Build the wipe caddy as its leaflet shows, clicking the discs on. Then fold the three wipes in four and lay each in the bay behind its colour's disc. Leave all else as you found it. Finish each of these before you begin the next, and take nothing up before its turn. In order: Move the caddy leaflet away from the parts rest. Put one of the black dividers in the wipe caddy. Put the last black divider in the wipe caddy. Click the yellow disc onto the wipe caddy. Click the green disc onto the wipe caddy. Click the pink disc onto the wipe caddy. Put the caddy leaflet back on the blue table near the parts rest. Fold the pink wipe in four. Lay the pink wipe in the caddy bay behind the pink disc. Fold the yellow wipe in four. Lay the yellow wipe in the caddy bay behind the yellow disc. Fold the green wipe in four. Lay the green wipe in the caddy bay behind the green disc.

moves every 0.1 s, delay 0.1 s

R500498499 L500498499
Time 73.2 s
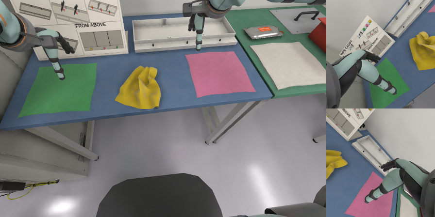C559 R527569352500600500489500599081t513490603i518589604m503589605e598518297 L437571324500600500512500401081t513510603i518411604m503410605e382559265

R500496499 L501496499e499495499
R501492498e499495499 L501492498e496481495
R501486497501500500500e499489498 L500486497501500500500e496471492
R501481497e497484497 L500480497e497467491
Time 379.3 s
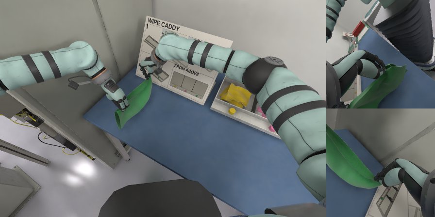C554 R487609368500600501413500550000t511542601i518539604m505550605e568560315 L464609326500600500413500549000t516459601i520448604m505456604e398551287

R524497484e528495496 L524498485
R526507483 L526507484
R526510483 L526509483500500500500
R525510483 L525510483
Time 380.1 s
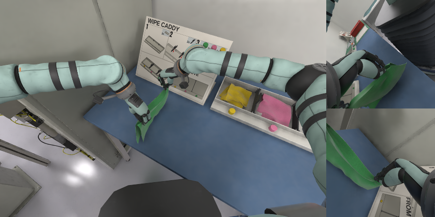C554 R508618355497600502413496549000t511542601i518539604m505550605e593563308 L485618314496600502413496549000t516459601i520448604m505456604e406555293

R522518486502500505500 L521517487503500504500
R522518487503500505500 L521518487503500504500e522503510
R522517487503500504500i499493497 L521518486503500505500e524503510
R521517486502500504500 L521517486503500505500e524505509
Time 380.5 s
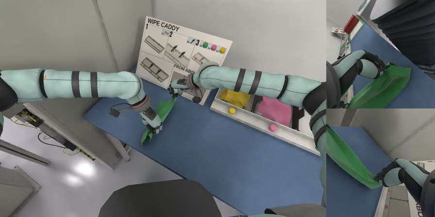C554 R519627349489599507414487549000t512542602i520538604m505550605e604568300 L496627308488599506414486549000t516459601i520448604m505456604e416557297

R521517486502500504500 L521516486503500504500
R520516487502500504500t503508496m500494497 L521515487503500503500
R520515487502500504500 L520515487502500503500
R519515487502500504500i497496498 L519514487502500503500
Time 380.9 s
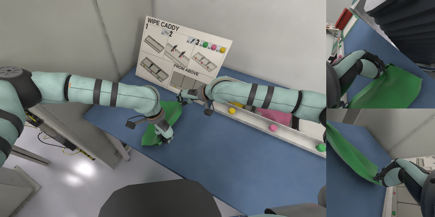C554 R527633344483598510415481549000t512542601i520537604m505550605e612572291 L504634303483598509415480548000t516459601i520448604m505456604e426560300

R519514488502500503500 L519513488502500503500
R516511489501500502500 L516511489502500502500
R512508491501500501500i498495498 L512508492502500501500
R506504495501500501500 L506504495
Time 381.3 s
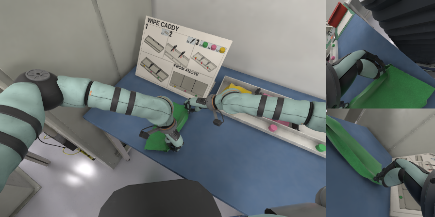C554 R535639340480597512416476548000t512542601i520537604m505549604e617572286 L511640299479597512415476548000t516459601i520448604m505456604e435562301

hold
L499499498500500500500
hold
R499498498 L499498499
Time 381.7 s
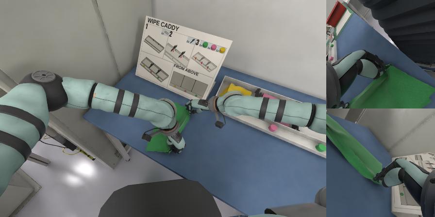C554 R535640340479597512416476548000t512542601i520536603m505549604e618572285 L512640299479597512415476548000t516459601i520448604m505456604e436563301

hold
hold
L498498499
hold
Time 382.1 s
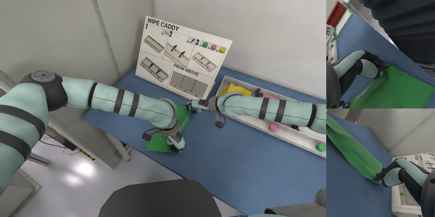C554 R535640340479597512416476548000t512542601i520536603m505549604e617572285 L511640299479597512415476548000t516459601i520448604m505456604e436562301

hold
L499499499
hold
Rt502505498i498498499m500496498 Lt498498499i499502499m500503498
Rt501491502i501510502m500505500 Lt498510502i500495500m501492500
Rt501477504i502524503m501515501 Lt497525504i500487501m501482501
Rt501472503i501529501m501517500 Lt497529503i500485501m501479501
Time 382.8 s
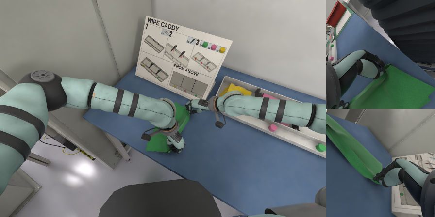C554 R535639340479597512416476548000t511539602i520539605m505551604e618572285 L511640299479597512415476548000t515462602i520446604m505453604e436562301

Rt502475502i500522501m500514501 Lt498523502i500489501m500482501
Ri499513499m500507500
Ri499506499 Lt500505500
hold
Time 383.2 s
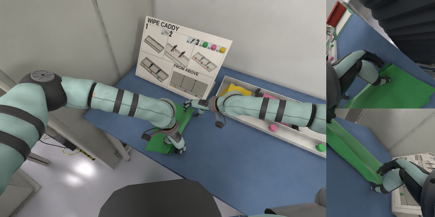C554 R535639340479597512416476548042t513512605i520566606m505568605e618572285 L511640299479597512415476548043t512489605i520433606m505433605e436562301

Rt500499500
hold
hold
R500499498 L500499498
R502498497 L502498497
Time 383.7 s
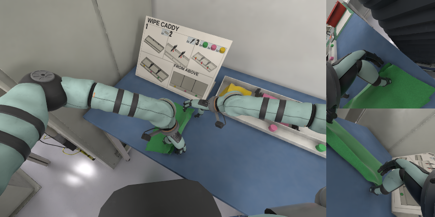C554 R535640340479597512416476548044t513511605i520568605m505568605e618572285 L511640299479597512415476548044t512489605i520433606m505432605e436562301

R504496495 L505496496
R506494494 L507494495
R507493494 L507493494
R506489495 L506487495
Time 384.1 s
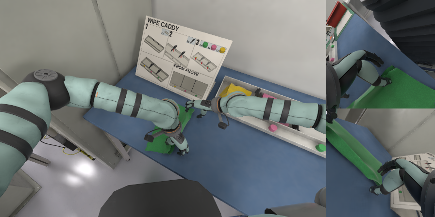C554 R538638338479597512416476548044t513511605i520568605m505568605e620570283 L514638297479597512415476548044t512489605i520433606m505432605e438561302

R502482496 L503478496
R500477498 L501472501500497499500
R500474498500501499500 L500470510500491497500
R504473497498505498500 L499475519499483494500
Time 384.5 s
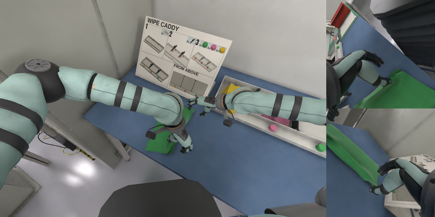C554 R539629338480597513416476549044t513511605i520568605m505568605e622564282 L516627299480597511412477542044t512489605i520433606m505432605e437554303

R511476495496512497500 L499484527499476492500
R516480495494518495500 L499490532499472491500
R518483495494521494500 L499491533499470491500
R519485495494522495500 L499492533499470491500
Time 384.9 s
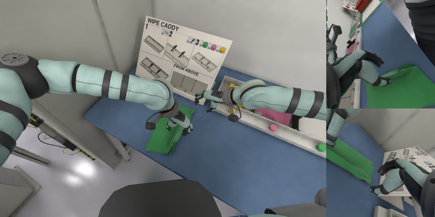C554 R548620336491599508432488572044t513511605i520568605m505568605e626559277 L516622314491600502400491497044t512489605i520433606m505432605e429552302

R520486495494523495500 L500494534500470492500
R521487494494523495500 L503496534501470494500
R521488493495523496500 L506498534501470496500
R522490492497523497500 L508501535501469498500
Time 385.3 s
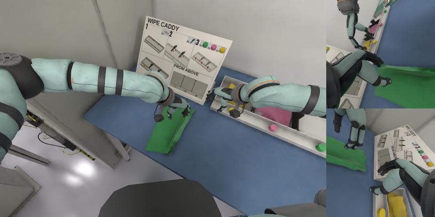C554 R557615334498600502458497590044t513511605i520568605m505568605e629554274 L518621328498600499409498458044t512489605i520433606m505432605e429553302

R522491492498523498500 L510503535501469499500
R521492492498522499500 L511503533502470499500
R519494492499519499500 L511503531502472500500
R514496493500515499500 L508502526502477500500
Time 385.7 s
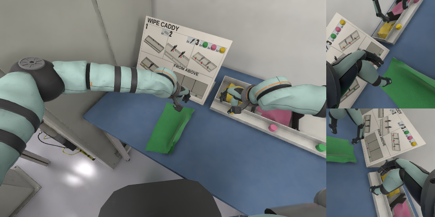C554 R566612330500600500489500599044t513511605i520568605m505568605e631549270 L522623343500600499437499422044t512489605i520433606m505432605e440556303

R509496495500510500500 L505501518502483500500e521502499
R505497497500506500500 L503500510501490500500
L501499503501496500500
hold
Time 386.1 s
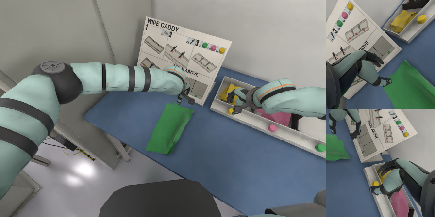C554 R569612330500600501500499600044t513511605i520568605m505568605e631548269 L524624349500600500451500413044t512489605i520433606m505432605e446557303

hold
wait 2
R499498498
R498498498
hold
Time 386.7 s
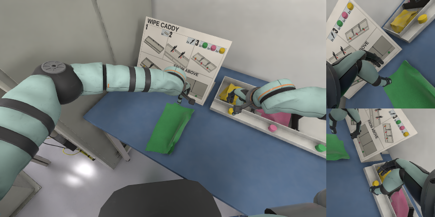C554 R569612329500600500500500600044t513511605i520568605m505568605e631548269 L524624349500600500451500413044t512489605i520433606m505432605e446557303

hold
hold
L499512498500499500500
L498526497500498500500
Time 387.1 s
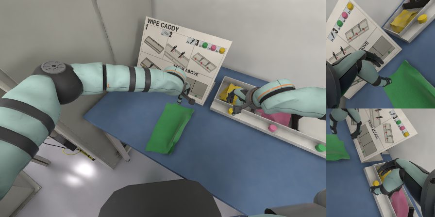C554 R569612329500600500499500600044t513511605i520568605m505568605e631548269 L524626349500600500451500413044t512489605i520433606m505432605e446559303

L498532497500497500500
L499532497
L499525498
L499517499
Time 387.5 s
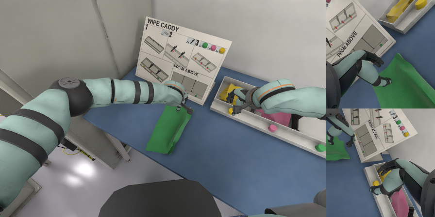C554 R569612329500600500499500600044t513511605i520568605m505568605e631548269 L524641348500600499454499411044t512489605i520433606m505432605e449568300

L500508498
L499501499
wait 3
L499500499
L499501498
L499502498t500499500
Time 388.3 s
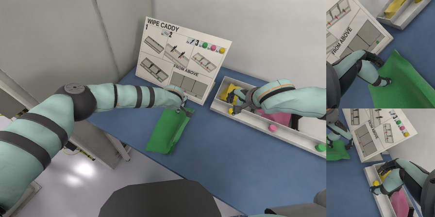C554 R569612330500600500499500600044t513511605i520568605m505568605e631548269 L524643348500600500454500411044t513489604i520433606m505432605e450570300

L499503499
hold
R499499500 L499502499
hold
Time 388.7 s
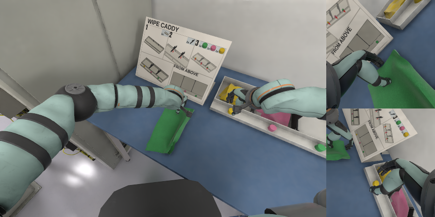C554 R569612330500600500499500600044t513511605i520568605m505568605e631549270 L524643348500600499454499411044t512489604i520433606m505432605e450570300

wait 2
Lt500497500i500503500m500503500
L498502498t500492500i500509500m500508500
L498502496t500488500i500512500m500512500
L498502496t500488500i500513500m500512500
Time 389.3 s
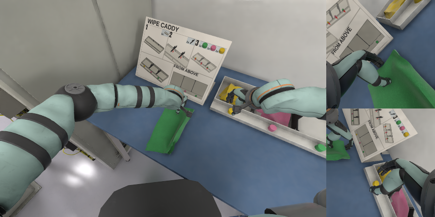C554 R569612330500600500499500600044t513511605i520568605m505568605e631549269 L524643348500600499454499411035t512486605i520439606m505439605e449570300

L497502497t501501500i500513500m500512500
L497503497t501493499i500504499m500503499
L498503497t502480495i499508497m500507497
L498502496t503470490i498512494m499510494
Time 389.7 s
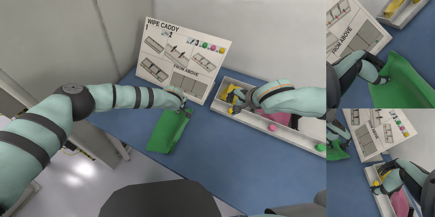C554 R569612330500600500499500600044t513511605i520568605m505568605e631549269 L523643347500600499454499411022t512483604i520448605m505448605e448570300

L497502496t503469489i498512495m499512495
L498501496i499509497
L498500496t502484493i499509497m500507497
L497501495t502484493i498510497m500508497
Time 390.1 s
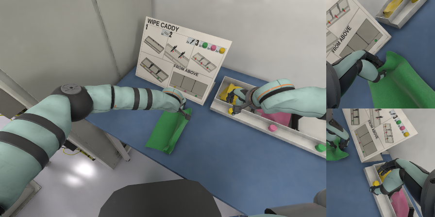C554 R569612330500600500499500600044t513511605i520568605m505568605e631548269 L522643345500600500454500411000t514466601i519453603m504454602e447570300

L497502494t502483493i498511496m500509497
L497503494t502483492i498513495m500510496
L497503495t502483492i498514495
Li497514495m499511495
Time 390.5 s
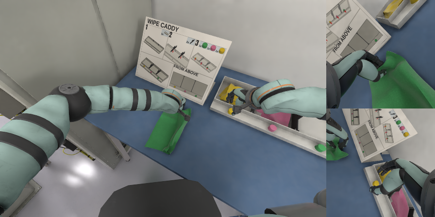C554 R569612330500600500499500600044t513511605i520568605m505568605e631549269 L522643345500600500454500411000t515465601i520453604m506454603e446571300

Lt501483493i497512496m498510496
L498503498t501485494m498509496
Lt501487495i498510496
Lt500489496i497509497m500507497
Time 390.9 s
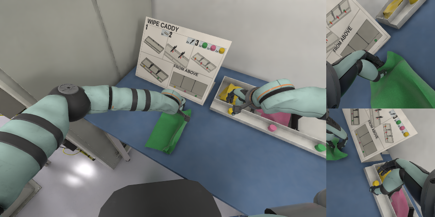C554 R569612330500600500499500600044t513511605i520568605m505568605e631549269 L521643344500600500454500411000t514466602i521454605m505455604e445571300

Lt500492498i498508498m500506498
Lt500494498i499507498m500505498
Lt499495499m499504499
Lt499497500i499505499
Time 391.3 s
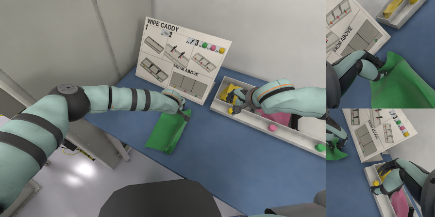C554 R569612330500600500499500600044t513511605i520568605m505568605e631549269 L522643344500600500454500411000t514467603i521455605m505455605e445571300

Lt499499500i499504499m500502499
Lt499498500m500502499
Lt500492498i498507498m500505498
L499503497t500488496i498509497m499507497
L499502497t500488495
L499500498t500487495i498510496m500508496
L499496498
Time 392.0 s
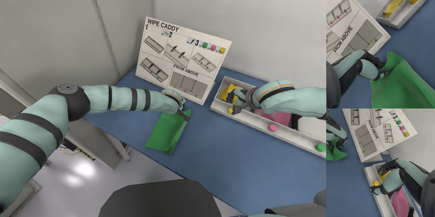C554 R569612330500600500499500600044t513511605i520568605m505568605e631549269 L522643344500600500454500411000t514467603i521455606m504455605e445570300

L499490497
L499482498
L499479499
L499482498
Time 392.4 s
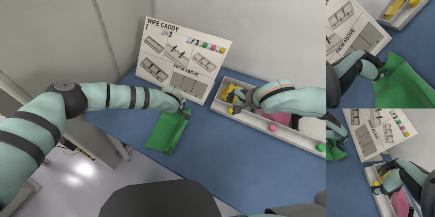C554 R569612330500600500499500600044t513511605i520568605m505568605e631548269 L521638344500600500454500411000t515468603i522456606m506455605e444567301

L499487498
hold
hold
L500498499
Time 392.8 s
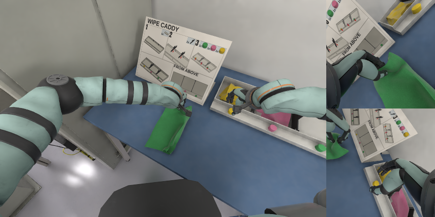C554 R569612330500600500499500600044t513511605i520568605m505568605e631548269 L521634344500600500454500411000t515468603i522456606m506455605e443565301

hold
hold
hold
L496487495
L493475490
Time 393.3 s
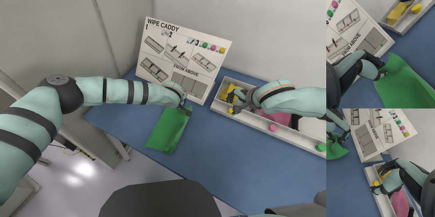C554 R569612330500600500499500600044t513511605i520568605m505568605e631548269 L521630342500600500454500411000t515468604i522456606m506455605e442564302

L491471484
L488472478e484479503
L486476473
L485481470500500500500
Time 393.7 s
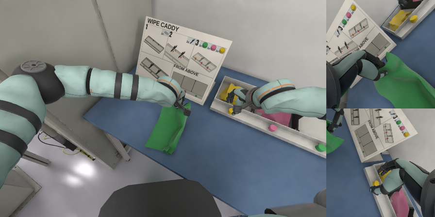C554 R569612329500600500499500600044t513511605i520568605m505568605e631548269 L516619332500600501454501411000t515468604i522456606m506455605e434555302

L483489469501500500500
L482496468502500499500
L483505469503500498500
L485513470505500498500
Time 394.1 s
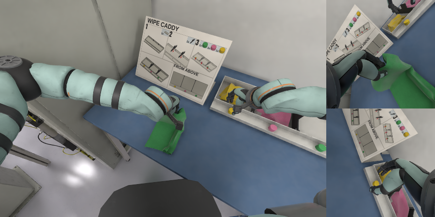C554 R569612329500600500499500600044t513511605i520568605m505568605e631548269 L510619321502600504454505411000t515468604i522456606m506455605e426555301

L486517472506500497500
L487518475506500497500
L488520478505500497500e490523492
L490520480504500498500
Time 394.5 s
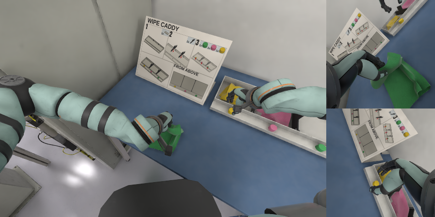C554 R569612329500600500499500600044t513511605i520568605m505568605e631548269 L505627310507599513454515412000t515468604i522456606m506455605e420566298

L491520484
L493519488
L495517491
L496514493
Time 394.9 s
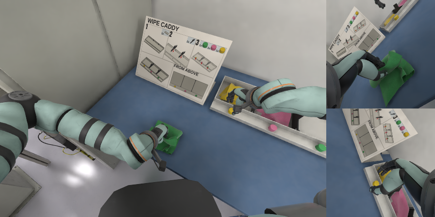C554 R569612330500600500499500600044t513511605i520568605m505568605e631548269 L502637305507599515455517412000t515468604i522456606m506455605e418574294

L497508495
hold
L499499499501500499500
Le501497501
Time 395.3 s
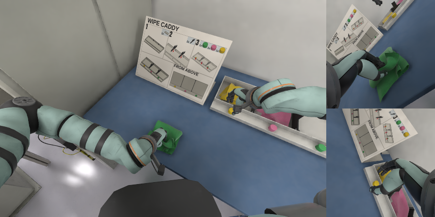C554 R569612330500600500499500600044t513511605i520568605m505568605e631548269 L501638304508598516455517413000t515468604i522456606m506455605e417576293

L499498499500500500500
hold
hold
L499499499
L499500498t499493497i497503498m499502498
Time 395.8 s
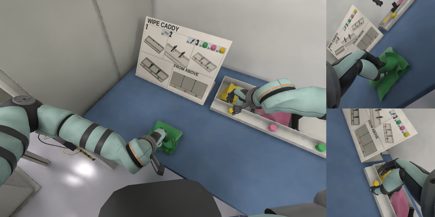C554 R569612330500600500499500600044t513511605i520568605m505568605e631548269 L501638304508599515455517413000t515468604i522456606m506455605e418575294

L498500497t498504500i500493500m499492500
L497500495t498512501i500487500m499486500
L496500493t499515501i500488499m499486500
L495499491t499512501i499489500
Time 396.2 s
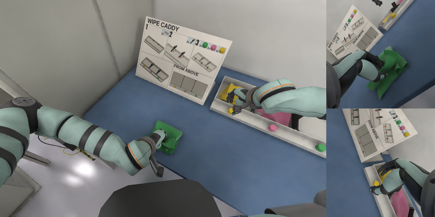C554 R569612330500600500499500600044t513511605i520568605m505568605e631548269 L500639303508598515455517413018t513476604i521446605m505444605e417576293

L493500489t500505500i499494500m500496500
L492500488
L493499488i500499500
L493499487
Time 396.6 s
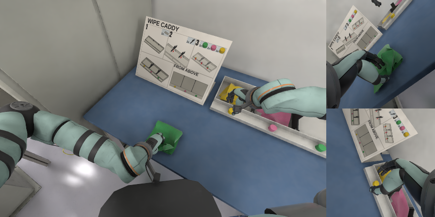C554 R569612330500600500499500600044t513511605i520568605m505568605e631548269 L498639298508598516455517413028t513481604i520440605m505440605e414579291

L494498489
R497499499 L495495491
R487500497500501500500 L496487494e498493502
R475502496500502500500 L497479498e498487505
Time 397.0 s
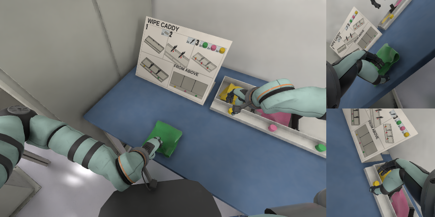C554 R567613329500600500500500600044t513511605i520568605m505568605e630550271 L496636294508598516455517413028t513481604i520440605m505440605e413579290

R463503495500503500500 L496473502499502501500e495478507
R455505493500504500500 L493471508498505502500e490466508
R451505493500504499500 L485475520496511503500e480449504
R450505492500504499500 L479479529494516505500e473436499
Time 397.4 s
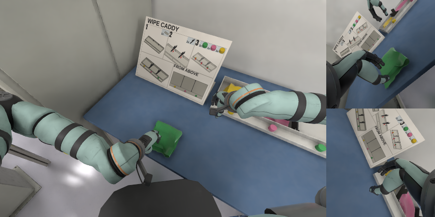C554 R546616326500600500507500600044t513511605i520568605m505568605e619566286 L491625300505599510444511418028t513481604i520440605m505440605e407563292

R450505492500504500500 L475480534494519505500e476433493
R451505492500503500500e453522534 L474481535494520504500
R452506492501503500500 L474482534495521504500
R453505492501504500500 L475483533496522503500
